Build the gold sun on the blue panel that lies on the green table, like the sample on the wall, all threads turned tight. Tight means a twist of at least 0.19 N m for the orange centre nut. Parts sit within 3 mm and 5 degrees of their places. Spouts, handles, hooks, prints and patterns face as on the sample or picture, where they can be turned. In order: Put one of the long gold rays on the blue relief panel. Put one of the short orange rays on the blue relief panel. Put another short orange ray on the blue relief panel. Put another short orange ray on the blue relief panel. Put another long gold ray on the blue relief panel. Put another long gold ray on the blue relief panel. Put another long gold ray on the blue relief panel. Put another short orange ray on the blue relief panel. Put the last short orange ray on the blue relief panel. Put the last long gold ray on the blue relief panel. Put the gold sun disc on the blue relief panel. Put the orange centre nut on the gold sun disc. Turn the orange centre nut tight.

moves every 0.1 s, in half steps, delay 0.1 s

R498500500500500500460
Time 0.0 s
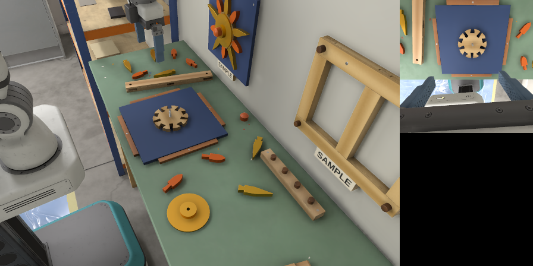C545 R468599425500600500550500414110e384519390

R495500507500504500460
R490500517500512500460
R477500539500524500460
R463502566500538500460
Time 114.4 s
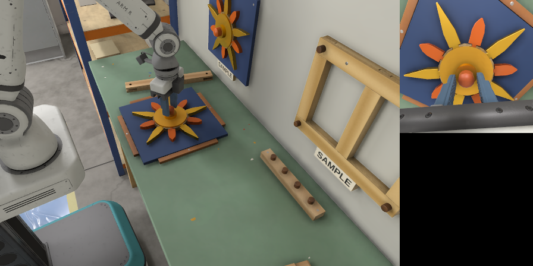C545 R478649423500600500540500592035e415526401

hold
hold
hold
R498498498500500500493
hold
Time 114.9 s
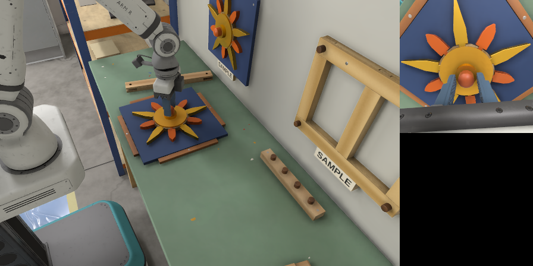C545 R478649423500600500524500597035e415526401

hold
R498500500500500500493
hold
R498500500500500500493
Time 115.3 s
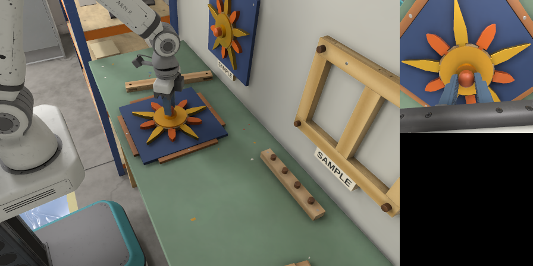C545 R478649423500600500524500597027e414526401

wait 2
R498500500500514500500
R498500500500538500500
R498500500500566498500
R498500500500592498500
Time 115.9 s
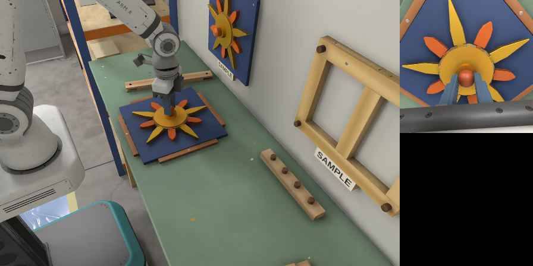C545 R478649423500600500536500593026e414526401

R498500500500606500500
R498500500500612500500
R500500500500612500500
R500500500500612500500
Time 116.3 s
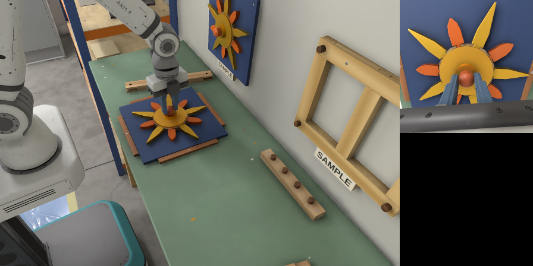C545 R478649423500600500589500545026e414526401

R500500500500612498500
R500500500498612500500
R500500500498612500500
R500500500500612498500
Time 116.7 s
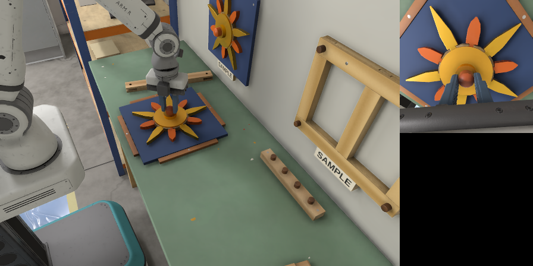C545 R478649423500600500594500465026e415526401

R500500500500612498500
R500500500498612498500
R500500500498612498500
R500500500498612498500
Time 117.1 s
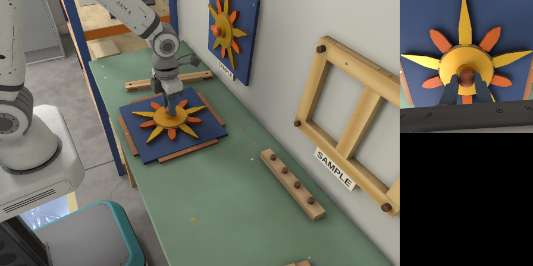C545 R478649423500600500538500408026e414526401

R500500500500612500500
R500500500500612500500
R500500500498612500500
R500500498498610500500
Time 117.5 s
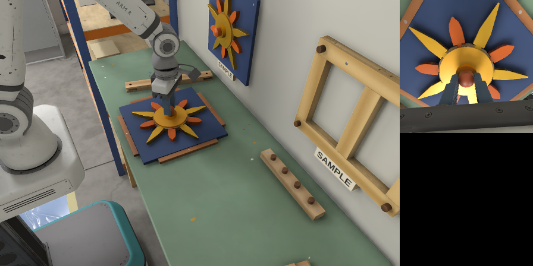C545 R478649423500600500458500409026e415526401

R500500498498610500500
R500500498498612500500
R500500498498612500500
R500500498498612500500
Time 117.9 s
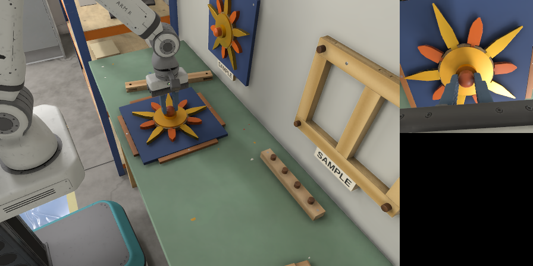C545 R478649423500600500405500468026e415526401

R500500498498612500500
R500500498498612498500
R500500498498602498500
R498500498500582500500
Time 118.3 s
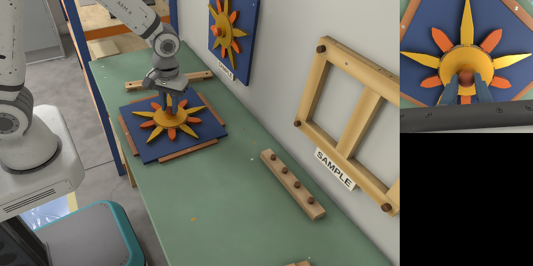C545 R478649423500600500412500548026e415526401

R498500498500552500500
R498500500498524498500
hold
R498500500500500500500
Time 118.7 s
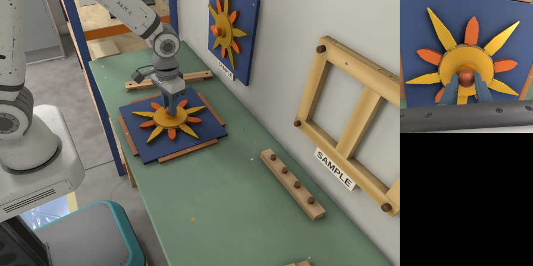C545 R478649423500600500439500580026e415526401

hold
hold
R498500500500500500510
R498500500500500500509
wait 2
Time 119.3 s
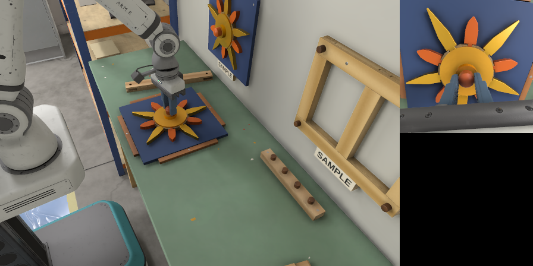C545 R478649423500600500440500580031e415526401

hold
hold
R500498498500486500500
R500498498500462500500
R498500498500436500500
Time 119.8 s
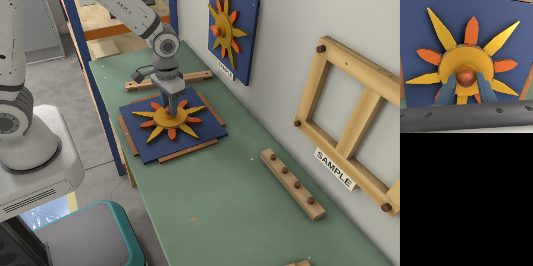C545 R478649423500600500437500577035e415526401

R498500500500410500500
R498500500502394500500
R498500500502390500500
R498500498500390500500
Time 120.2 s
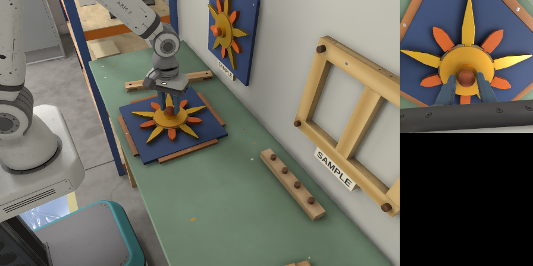C545 R478649423500600500404500527035e415526401

R498498498500388500500
R498498500500388500500
R498498500500390500500
R498500500500390500500
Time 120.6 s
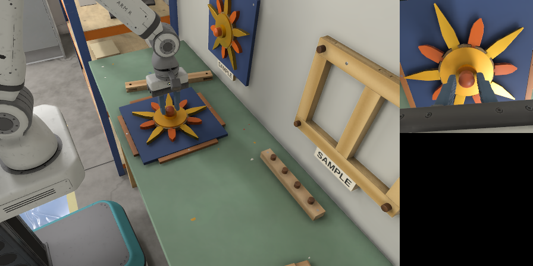C545 R478649423500600500414500448035e414526401

R498500498502388500500
R498500498502388502500
R498500500500390500500
R500500500500390500500
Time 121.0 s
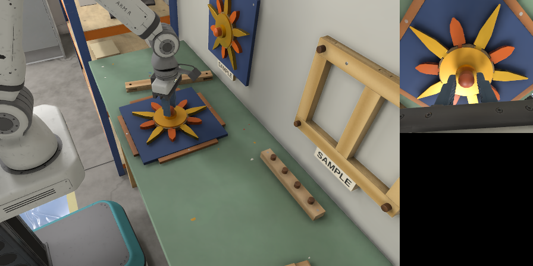C545 R478649423500600500479500402035e414526401

R498498500500390500500
R498498498500390500500
R498500500500388500500
R498500500500388500500
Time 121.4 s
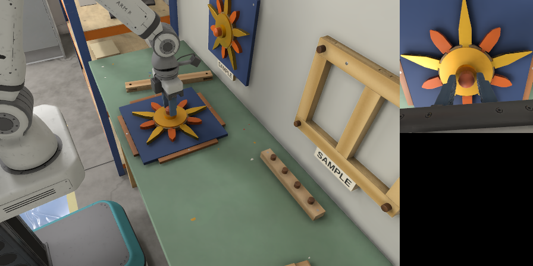C545 R478649423500600500557500418035e414526401

R498500498500388500500
R498498498500390500500
R498500500500390500500
R500500500502390500500
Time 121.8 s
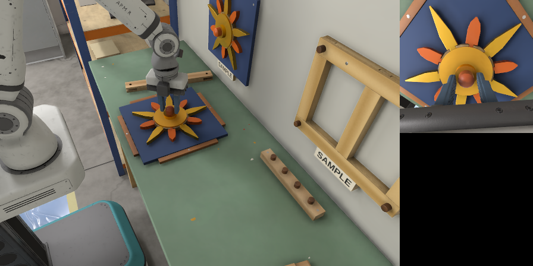C545 R478649423500600500599500485035e414526401

R498500500502388500500
R498498498500388500500
R498498498500390500500
R498500500500390500500
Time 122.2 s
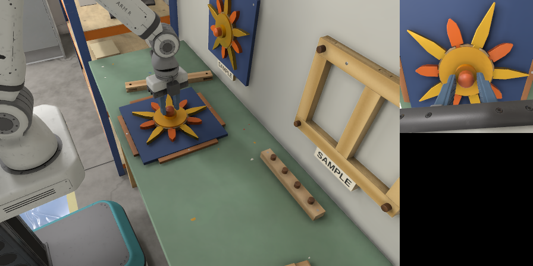C545 R478649423500600500578500562035e414526401

R498500500500390500500
R498500500500400500500
R500498498500418500500
R500500498500446500500
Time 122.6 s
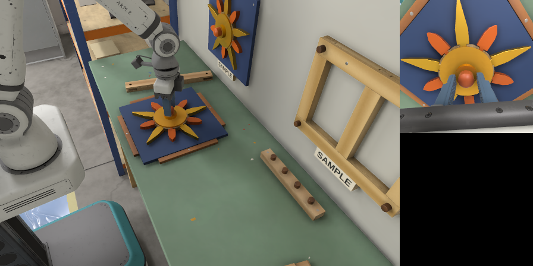C545 R478649423500600500512500599035e415526401

hold
R498500500
R498498500502500500500
hold
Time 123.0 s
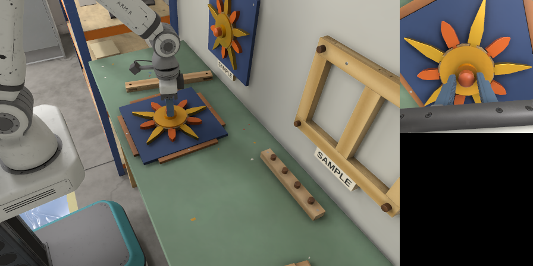C545 R478649423500600500488500599035e415526401

R498498498500500500500
R498500498500500500493
R498500500
hold
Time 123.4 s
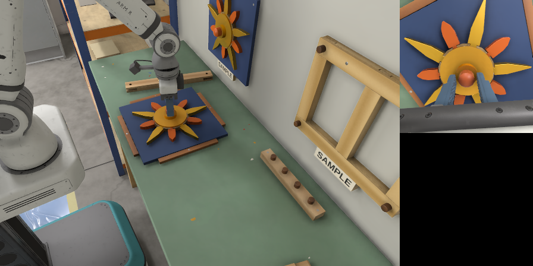C545 R478649423500600500487500599035e415526401

R498500500500500500493
hold
R498500500500500500493
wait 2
R498500500500514500500
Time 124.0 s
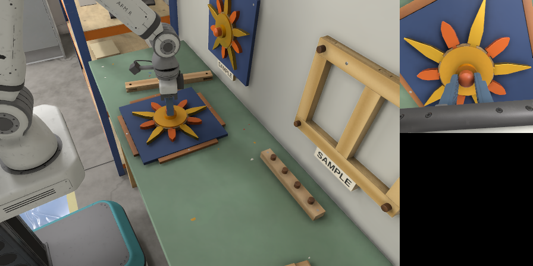C545 R478649423500600500487500599026e415526401

R498500500500538500500
R498500500500566500500
R498500500498590500500
R498500500498604500500
